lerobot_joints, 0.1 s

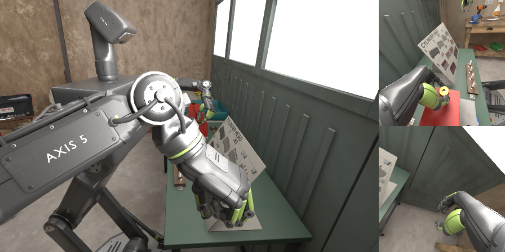R joints 102 80 -76 125 81 -84 44, 412 -324 1136, -1 0 -100, 100 1 -1, 25, tips 15 27 124, 24 67 126, 6 67 125, -10 40 66, -21 39 60. L joints 108 102 -111 100 133 -79 -42, 290 404 1009, -33 -38 -87, -72 70 -3, 13, tips 15 -25 124, 15 -62 126, 7 -45 62, -10 -43 56, -22 -42 51. Torso joints 448. Base. Camera 400 -566 1403, -16 90 -40, 98 19 3
{"right_j1.pos": 102.3, "right_j2.pos": 80.4, "right_j3.pos": -76.1, "right_j4.pos": 124.6, "right_j5.pos": 81.0, "right_j6.pos": -83.8, "right_j7.pos": 43.8, "right_grip.pos": 26, "right_thumb_x.pos": 14.7, "right_thumb_y.pos": 27.0, "right_thumb_z.pos": 124.2, "right_index_x.pos": 24.1, "right_index_y.pos": 66.8, "right_index_z.pos": 125.6, "right_middle_x.pos": 6.1, "right_middle_y.pos": 66.6, "right_middle_z.pos": 125.4, "right_ring_x.pos": -9.9, "right_ring_y.pos": 39.9, "right_ring_z.pos": 65.9, "right_little_x.pos": -21.2, "right_little_y.pos": 38.8, "right_little_z.pos": 59.6, "left_j1.pos": 108.0, "left_j2.pos": 102.1, "left_j3.pos": -111.4, "left_j4.pos": 100.3, "left_j5.pos": 133.2, "left_j6.pos": -79.0, "left_j7.pos": -41.7, "left_grip.pos": 14, "left_thumb_x.pos": 15.3, "left_thumb_y.pos": -24.9, "left_thumb_z.pos": 124.2, "left_index_x.pos": 15.3, "left_index_y.pos": -61.7, "left_index_z.pos": 125.6, "left_middle_x.pos": 6.9, "left_middle_y.pos": -45.1, "left_middle_z.pos": 62.4, "left_ring_x.pos": -10.2, "left_ring_y.pos": -43.5, "left_ring_z.pos": 55.8, "left_little_x.pos": -21.9, "left_little_y.pos": -41.6, "left_little_z.pos": 50.9, "t1.pos": 448.2, "forward.pos": 0.0, "left.pos": 0.0, "turn_left.pos": 0.0}

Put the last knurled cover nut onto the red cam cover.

{"right_j1.pos": 102.3, "right_j2.pos": 80.5, "right_j3.pos": -76.1, "right_j4.pos": 124.6, "right_j5.pos": 81.0, "right_j6.pos": -83.8, "right_j7.pos": 43.8, "right_grip.pos": 26, "right_thumb_x.pos": 14.6, "right_thumb_y.pos": 27.1, "right_thumb_z.pos": 124.2, "right_index_x.pos": 24.2, "right_index_y.pos": 67.1, "right_index_z.pos": 125.6, "right_middle_x.pos": 6.1, "right_middle_y.pos": 67.1, "right_middle_z.pos": 125.5, "right_ring_x.pos": -10.0, "right_ring_y.pos": 39.9, "right_ring_z.pos": 65.7, "right_little_x.pos": -20.9, "right_little_y.pos": 38.8, "right_little_z.pos": 59.6, "left_j1.pos": 108.0, "left_j2.pos": 102.2, "left_j3.pos": -111.4, "left_j4.pos": 100.3, "left_j5.pos": 133.2, "left_j6.pos": -79.0, "left_j7.pos": -41.7, "left_grip.pos": 18, "left_thumb_x.pos": 15.3, "left_thumb_y.pos": -20.9, "left_thumb_z.pos": 124.2, "left_index_x.pos": 15.3, "left_index_y.pos": -65.7, "left_index_z.pos": 125.6, "left_middle_x.pos": 6.9, "left_middle_y.pos": -45.2, "left_middle_z.pos": 62.3, "left_ring_x.pos": -10.3, "left_ring_y.pos": -43.7, "left_ring_z.pos": 55.5, "left_little_x.pos": -21.5, "left_little_y.pos": -41.6, "left_little_z.pos": 50.9, "t1.pos": 448.2, "forward.pos": 0.0, "left.pos": 0.1, "turn_left.pos": 0.0}
